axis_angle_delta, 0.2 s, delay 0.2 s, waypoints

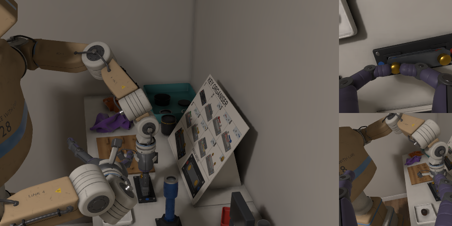R 384 -162 1132, -29 95 -7, 91 26 -33, 126, tips 0 -74 146, 0 74 147. L 468 82 845, 0 1 -100, -8 100 1, 11, tips 0 14 129, 0 -13 129. Base. Camera 587 -1134 1716, -4 90 -44, 100 6 3

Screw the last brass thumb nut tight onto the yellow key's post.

right position: 0.0 0.0 0.0; rotation: -0.83 -0.55 -0.11 0.1
left position: 0.0 0.0 0.0; rotation: 0.00 0.01 -1.00 52.9; gripper: 0.0; thumb: 0.0 -0.5 -0.3; index: 0.0 0.8 -0.4
base: 0.1 0.0 0.0
